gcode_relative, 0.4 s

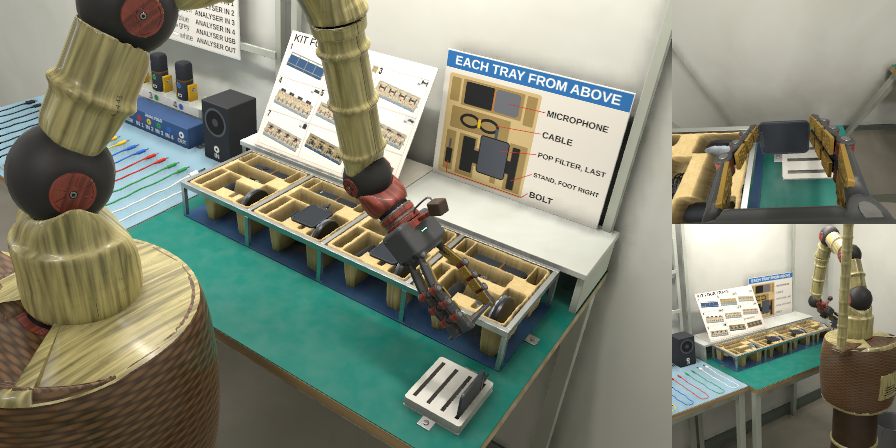R 474 -386 148, 0 -80 -61, -100 -1 1, 81. Base. Camera -349 -710 825, 69 50 -52, 61 -79 4

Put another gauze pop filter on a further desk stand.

G91 G1 X54.0 Y7.5 Z-3.3 A21.3 B0.0 C0.9 S73.4
